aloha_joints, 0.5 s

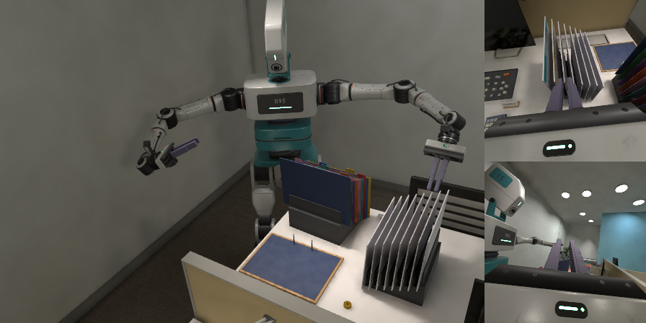R joints 76 71 -94 69 27 96 74, 464 -329 1184, 6 90 43, 100 -6 0, 20. L joints 109 71 -116 56 -40 57 -57, 611 536 1037, 64 -38 -67, -47 -88 5, 11. Torso joints 370. Base. Camera 1846 84 1891, -86 -15 -50, -11 99 -11
[1.900, 1.236, -2.028, 0.972, -0.694, 0.998, -0.995, 0.09, 1.332, 1.245, -1.646, 1.201, 0.464, 1.684, 1.285, 0.16, 0.370, 0.000, 0.000, 0.000]

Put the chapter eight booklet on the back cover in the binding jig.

[1.849, 1.176, -2.077, 0.933, -0.597, 0.939, -1.050, 0.00, 1.335, 1.242, -1.644, 1.201, 0.463, 1.684, 1.287, 0.16, 0.369, 0.000, 0.000, 0.000]
